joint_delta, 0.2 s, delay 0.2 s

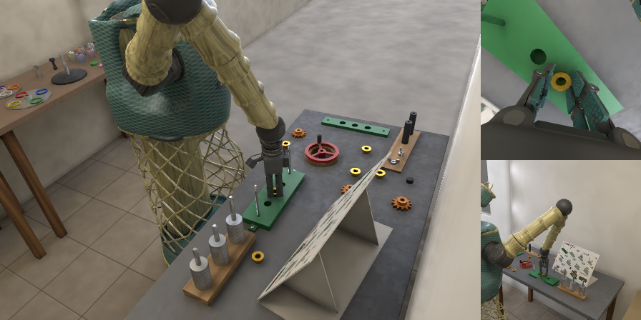R joints 134 25 16 134 -88 -29 50, 515 -210 46, 1 0 -100, -51 86 -1, 31. Torso joints 645. Base. Camera 982 -1028 862, -47 65 -59, 85 52 -10

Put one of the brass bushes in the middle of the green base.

R488500500496483501514469
